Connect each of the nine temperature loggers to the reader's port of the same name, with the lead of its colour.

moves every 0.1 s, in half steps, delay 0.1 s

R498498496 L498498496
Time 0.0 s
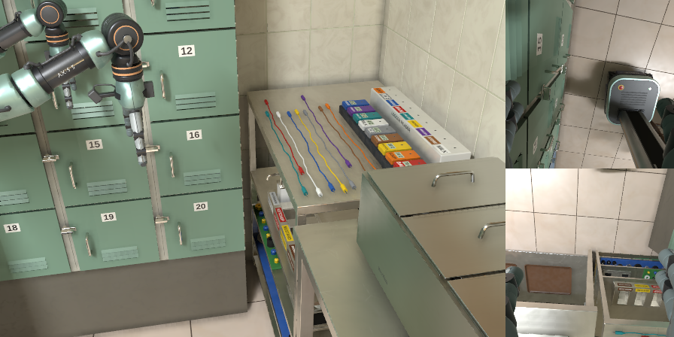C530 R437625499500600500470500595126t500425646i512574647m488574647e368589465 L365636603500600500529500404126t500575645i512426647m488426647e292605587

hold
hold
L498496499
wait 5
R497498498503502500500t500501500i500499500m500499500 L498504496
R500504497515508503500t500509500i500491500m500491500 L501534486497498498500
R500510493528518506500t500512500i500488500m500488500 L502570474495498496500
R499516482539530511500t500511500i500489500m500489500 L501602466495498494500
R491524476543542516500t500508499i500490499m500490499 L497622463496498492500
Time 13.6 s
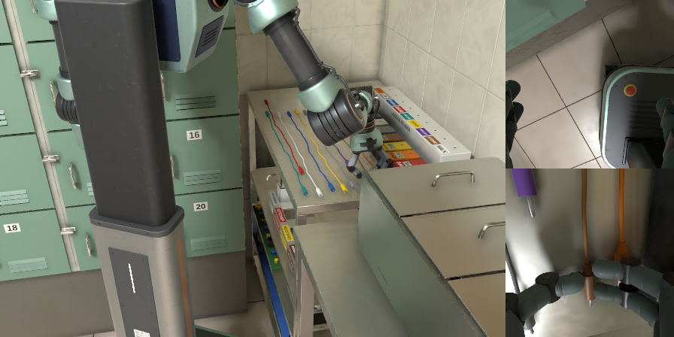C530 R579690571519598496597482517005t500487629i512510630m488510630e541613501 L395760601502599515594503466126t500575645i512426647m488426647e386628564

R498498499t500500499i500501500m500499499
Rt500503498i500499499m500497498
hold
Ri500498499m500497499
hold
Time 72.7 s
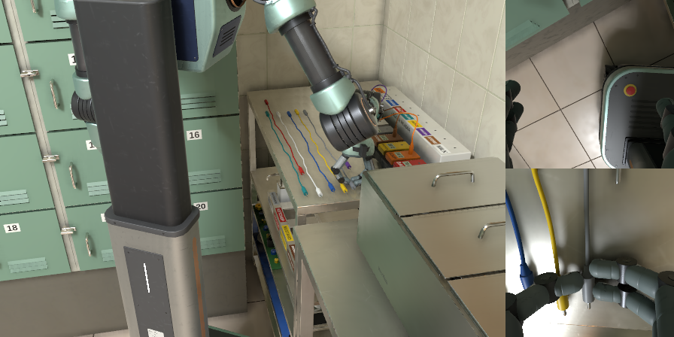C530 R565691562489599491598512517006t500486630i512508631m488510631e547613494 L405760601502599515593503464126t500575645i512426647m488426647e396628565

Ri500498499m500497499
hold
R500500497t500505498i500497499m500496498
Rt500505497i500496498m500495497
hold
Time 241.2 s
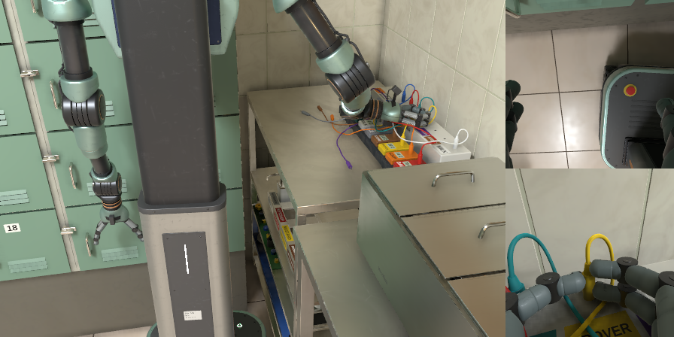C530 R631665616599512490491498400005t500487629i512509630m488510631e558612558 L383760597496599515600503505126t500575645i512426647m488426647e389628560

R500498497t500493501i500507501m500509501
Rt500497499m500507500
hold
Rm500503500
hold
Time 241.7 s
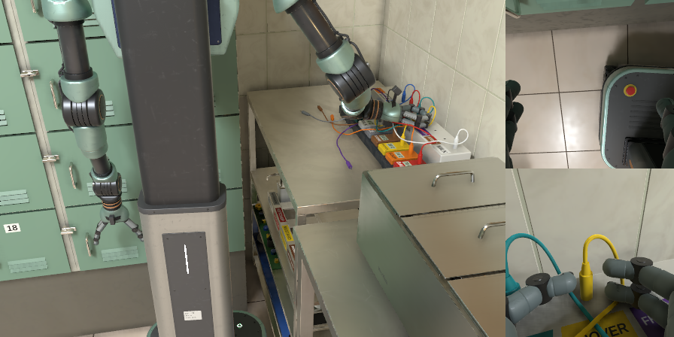C530 R631665615599513490490497400023t500480629i512519631m488521630e558612558 L383760597496599515600503505126t500575645i512426647m488426647e389628560

Rm500500501
R489494502t500501500i500498499m500501500
R476488502t500504499i500496498m500497499
R467476501t500507498i500494498m500495498
R460464500500502500500t500507497i500495498m500494498
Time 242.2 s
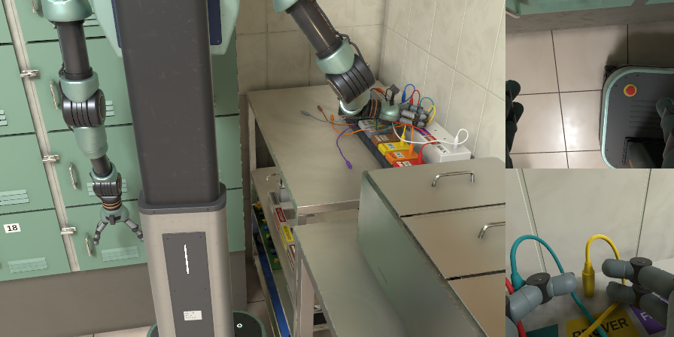C530 R627664616599513490491497400020t500482628i512517630m488521630e558612556 L384760597496599515600503505126t500575645i512426647m488426647e389628560

R456456505502510507500t500505498
R452452512505520516500t500495503i500504502m500501502
R442454524509522524500t500493503i500505502m500502502
R430458538513520532500
R419474552519516539500
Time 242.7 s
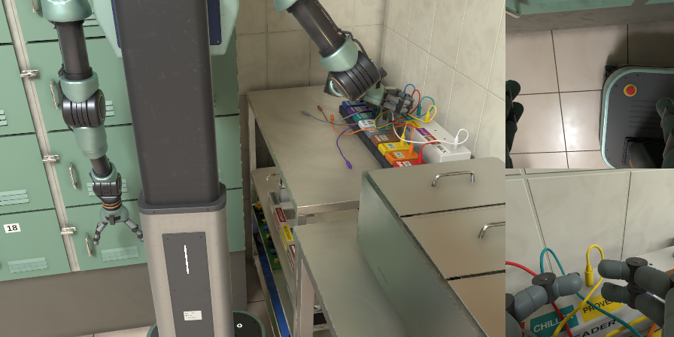C530 R616654619595524480480500402017t500483629i512516630m488518630e560610557 L383760597496599515600503505126t500575645i512426647m488426647e389628560

R414492566524512542500
R415508574528510540500
R415516581530510540500
R418522581530510540500
R419526579528512540500
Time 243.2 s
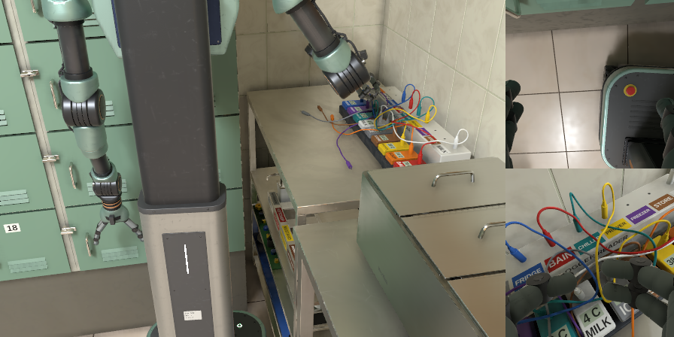C530 R593654637576562480467511406021t500480629i512518630m488518630e556614570 L383760597496599515600503505126t500575645i512426647m488426647e389628560

R421526576524514538500
R417526578523514537500
R419526577523514537500
R423528577523514537500
R423530577521516538500
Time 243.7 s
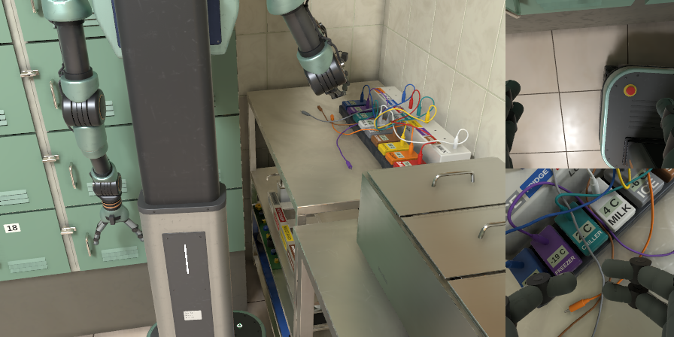C530 R570662659547588489450517415021t500480629i512518630m488518630e545618586 L383760597496599515600503505126t500575645i512426647m488426647e389628560

R424532576519518539500
R427536575518522540500
R431540571518524540500
R440540558516524539500
R454536543513520532500
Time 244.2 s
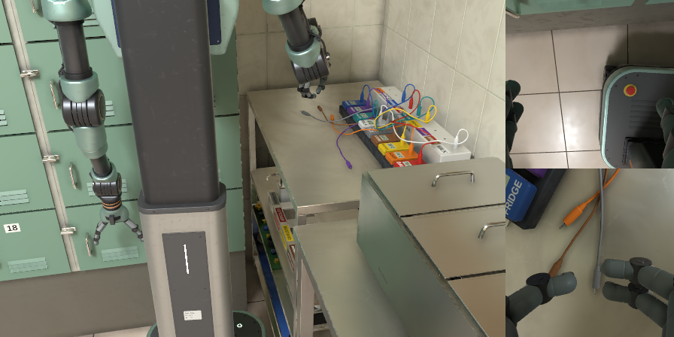C530 R549673681511599500430508429021t500480629i512518630m488518630e537616601 L383760597496599515600503505126t500575645i512426647m488426647e389628560

R475522521509512519500
hold
hold
R500496497500500500500
hold
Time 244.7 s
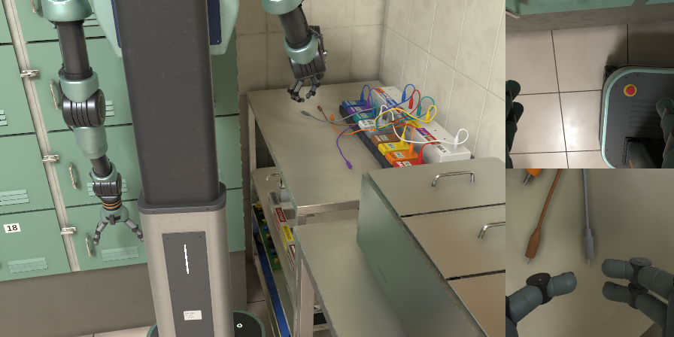C530 R542678687496600506423500437021t500480629i512518630m488518630e536614605 L383760597496599515600503505126t500575645i512426647m488426647e389628560

R501502498
R510530487
R518558476
R514556478
R506540489500500500500
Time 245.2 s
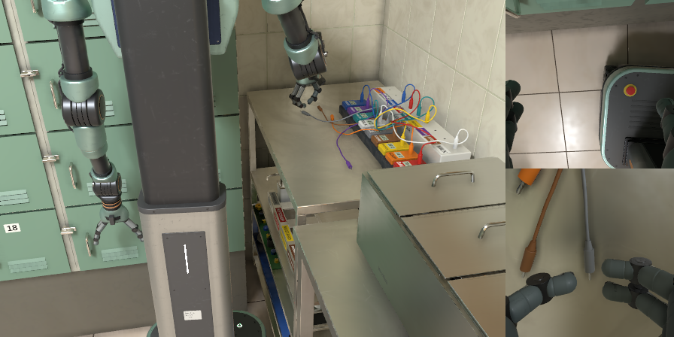C530 R544685685496600505422500437021t500480629i512518630m488518630e536615604 L383760597496599515600503505126t500575645i512426647m488426647e389628560

R500522497
R498512499
R498504499
hold
hold
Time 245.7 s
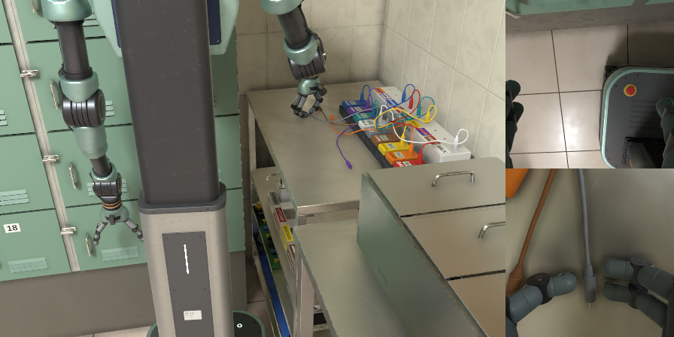C530 R545692684495600505422500437021t500480629i512518630m488518630e535615604 L383760597496599515600503505126t500575645i512426647m488426647e389628560

R500498497t500506500i500495500m500495500
hold
Ri500495500m500495500
Rt500504500i500495500m500495500
Ri500495500m500495500
Rt500503500i500495500m500495500
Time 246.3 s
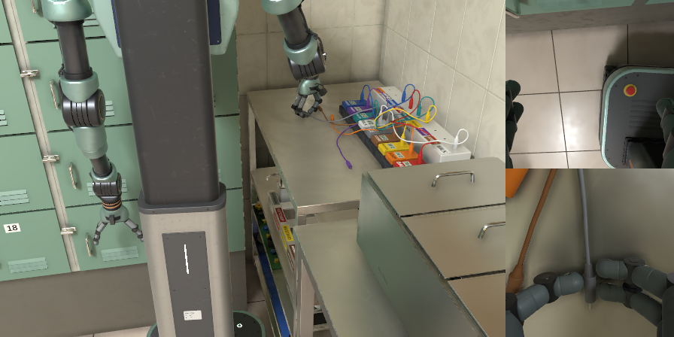C530 R545692684496600505422500437010t500486629i512513631m488513631e535615604 L383760597496599515600503505126t500575645i512426647m488426647e389628560

Rt500498500i500495500m500500499
Rt500500499i500499499m500499499
Rt500504497i500498498m500497498
Rt500509495i500496497m500494497
Rt500509495i500495497m500493497
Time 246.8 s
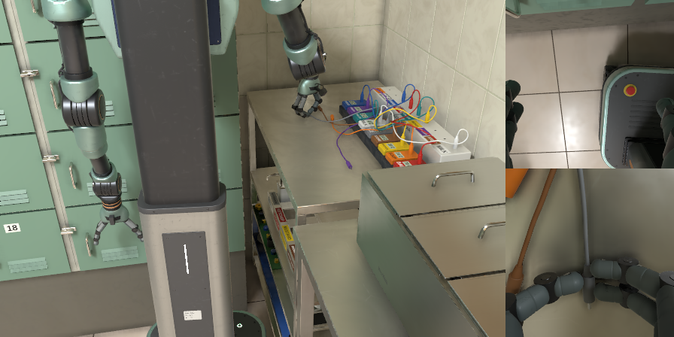C530 R545692684496600505422500437006t500486629i512509630m488511630e535615604 L383760597496599515600503505126t500575645i512426647m488426647e389628560

Ri500494497m500493497
Ri500493497m500492497
R500500497t500508495
Rt500509495
hold
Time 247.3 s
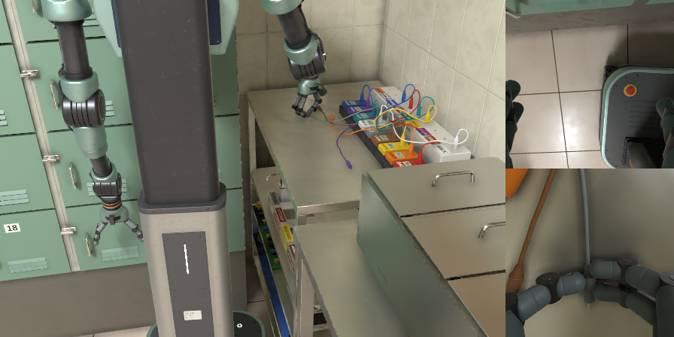C530 R545692684496600505422500437004t500488629i512508630m488510630e535615604 L383760597496599515600503505126t500575645i512426647m488426647e389628560

hold
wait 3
R500492497
R500484497
R502476497
R505468494500498497500
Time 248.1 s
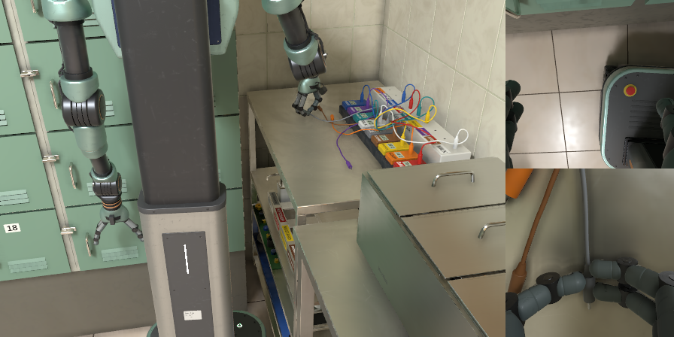C530 R545690684496600505422500437004t500488630i512508630m488510631e535615604 L383760597496599515600503505126t500575645i512426647m488426647e389628560

R509456492496488482500
R514442491495474464500
R524416491493466452500
R537394487491466448500
R553390485491470451500
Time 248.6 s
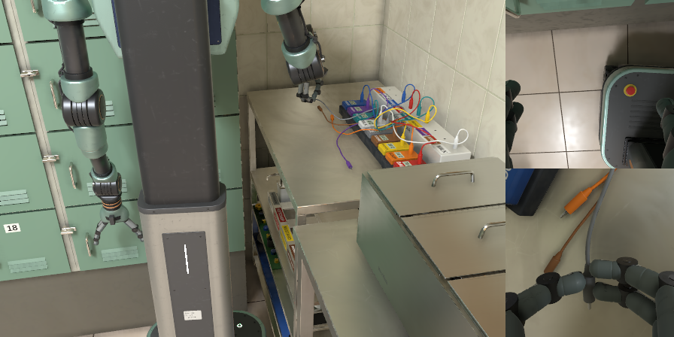C530 R550673682523597503439517423004t500488630i512508630m488510631e534617601 L383760597496599515600503505126t500575645i512426647m488426647e389628560

R569402484492476454500
R592422483492480454500
R606444484492482454500
R617458487493482452500
R619470486493480452500
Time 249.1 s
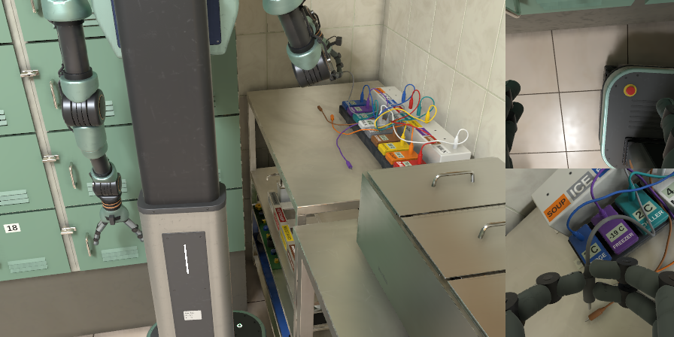C530 R575651678561579505468531411004t500488630i512508630m488510631e538617597 L383760597496599515600503505126t500575645i512426647m488426647e389628560

R619478486491480451500
R621484487490478446500
R616492488489472444500
R608502488486468442500
R588516488482464444500
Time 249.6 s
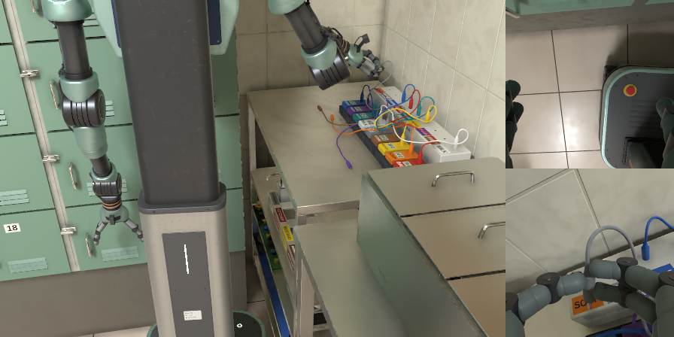C530 R608646676589542517504528404004t500488630i512508630m488510631e549615588 L383760597496599515600503505126t500575645i512426647m488426647e389628560

R566530489478462449500
R543536489476462455500
R522536491478468466500
R508538493486480482500
R500532497496492495500
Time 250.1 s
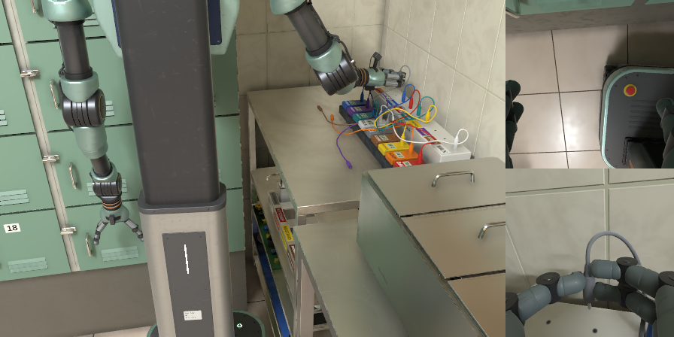C530 R622654674591511540541500409004t500488630i512508630m488510631e552616580 L383760597496599515600503505126t500575645i512426647m488426647e389628560

R498518499
R497504498
R497498498
hold
R498498496
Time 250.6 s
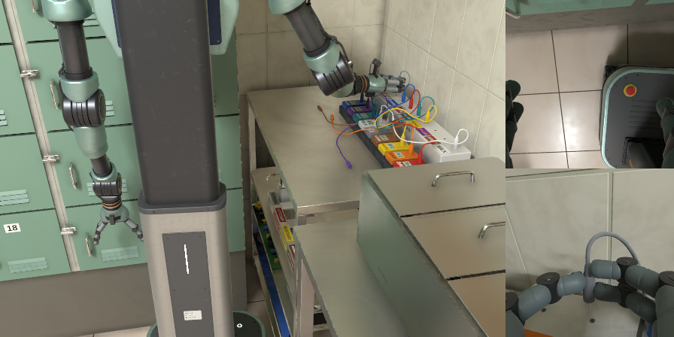C530 R622658674590511542542499409004t500488630i512508630m488510631e550617581 L383760597496599515600503505126t500575645i512426647m488426647e389628560

R494506495498500499500
R490514493497500498500
R495514496
R501510498
R501508498
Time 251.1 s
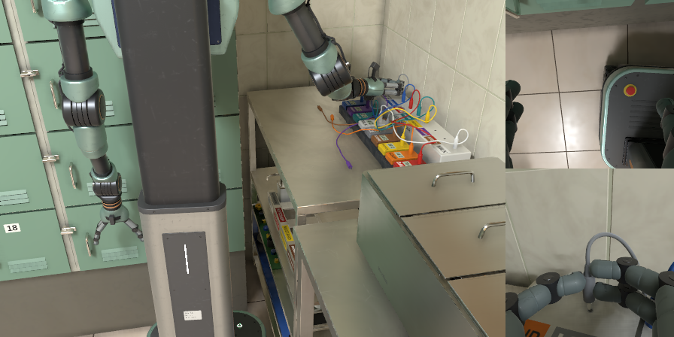C530 R621661674590510542542498409004t500488630i512508630m488510631e548617582 L383760597496599515600503505126t500575645i512426647m488426647e389628560

R498508499
R498510499
R497512498
R498512496
hold
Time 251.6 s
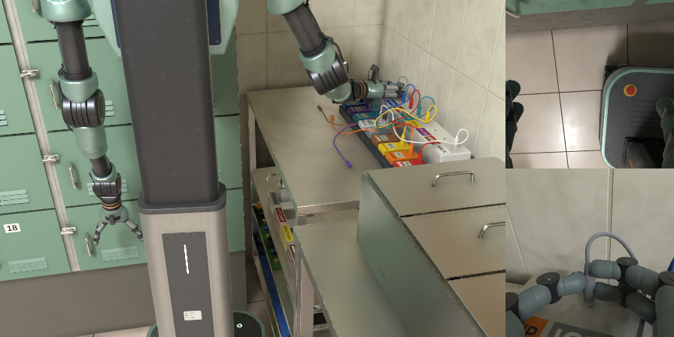C530 R621663674590510542542498409004t500488630i512508630m488510631e547617584 L383760597496599515600503505126t500575645i512426647m488426647e389628560

Rt500510494i500493496m500491495
R500504497
Rt500511493i500491495m500490495
R498512496t500516489i500488492m500486492
R495522496i500487492
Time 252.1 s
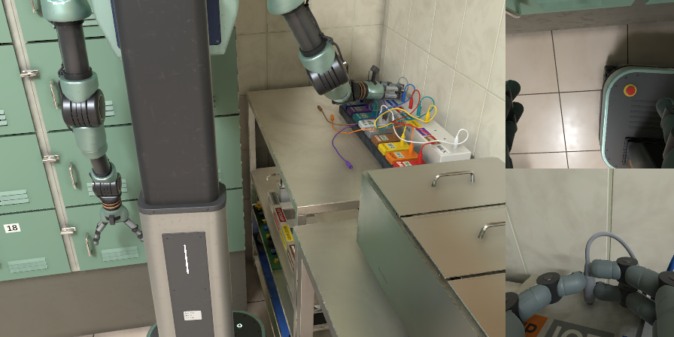C530 R621663674590510542542498409004t500488630i512508631m488510631e547617584 L383760597496599515600503505126t500575645i512426647m488426647e389628560

R494530495m500485492
R495534494t500516489m500485491
R496530495
R496524495
R499512494
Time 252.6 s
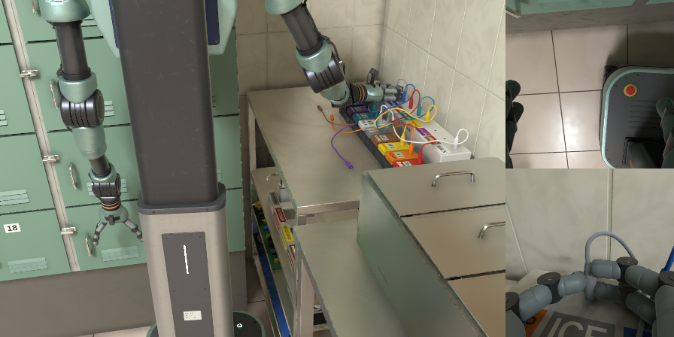C530 R621665674590509542542498409004t500488630i512508631m488510632e546617587 L383760597496599515600503505126t500575645i512426647m488426647e389628560

R502500497
R502494497
hold
R502492497
hold
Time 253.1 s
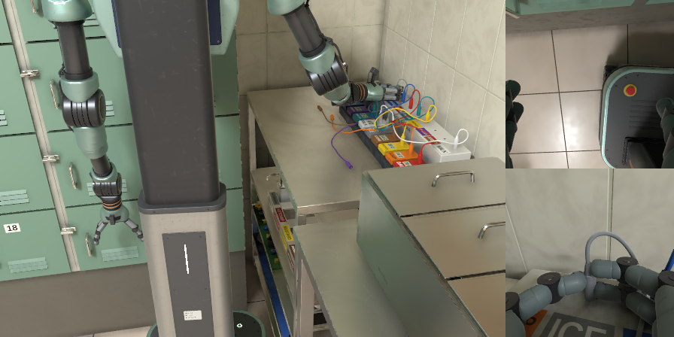C530 R621665674590511542542498409004t500488630i512508631m488510632e547618584 L383760597496599515600503505126t500575645i512426647m488426647e389628560

hold
R500496497t500515490i500488493m500486492
R500500497t500506495i500497497m500495496
Rt500496499i500507499m500505498
R500498497t500492501i500510500m500508499
Rt500491501i500511501m500509500
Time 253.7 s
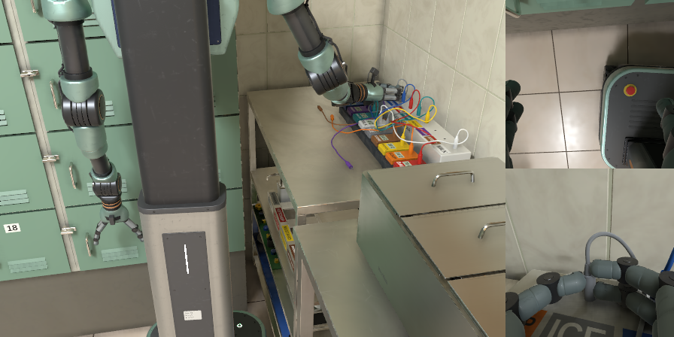C530 R621665674590510542542498409005t500488629i512509630m488511631e546618585 L383760597496599515600503505126t500575645i512426647m488426647e389628560

Rt500494501i500507501m500507501
Ri500503500m500506501
R501498496t500500499m500506501
R499498494
R490494490
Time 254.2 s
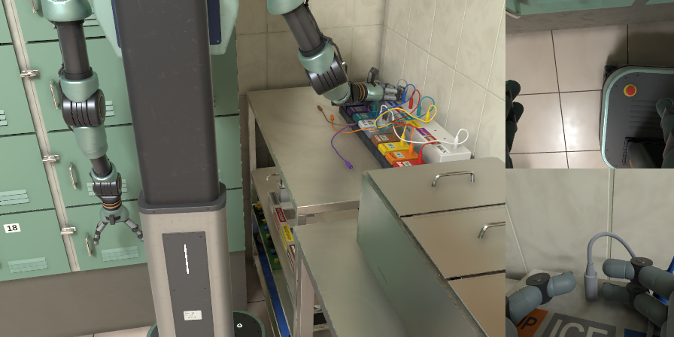C530 R621665674590510542542498409021t500480630i512519631m488517630e546618585 L383760597496599515600503505126t500575645i512426647m488426647e389628560

R479486485m500505501
R470474483m500504501
R466464482503502502500m500500501
R466462482523510519500m500497500
R471462486545520536500
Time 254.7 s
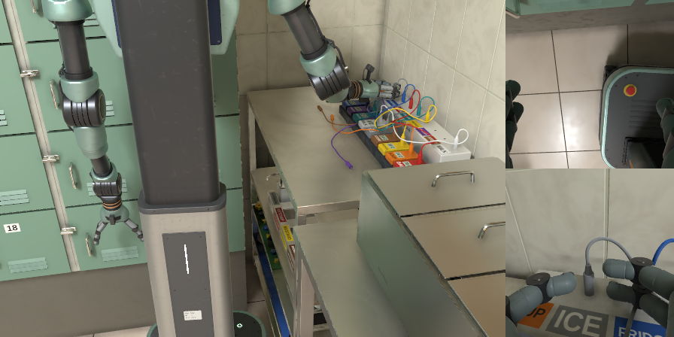C530 R615660671590511541541499409023t500480629i512519631m488522631e547619577 L384760597496599515600503505126t500575645i512426647m488426647e389628560

R468462486558528546500
R460466483562532551500
R451470476564534555500
R445478470561536555500
R442488464561542555500
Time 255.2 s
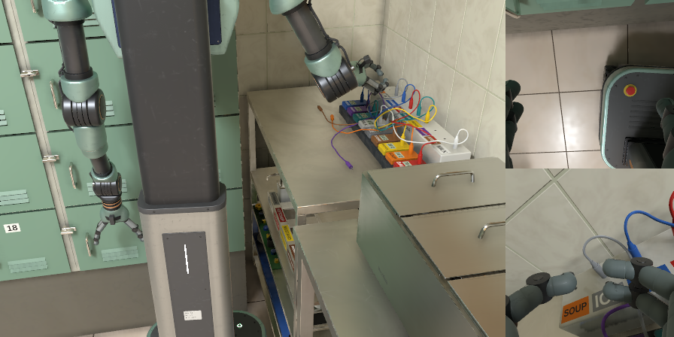C530 R605652666590533529506557418022t500480629i512519631m488519631e551617571 L383760597496599515600503505126t500575645i512426647m488426647e389628560

R440500460561548552500
R444510458556552549500
R445516457553556546500
R448520456552564544500
R452524457550568540500
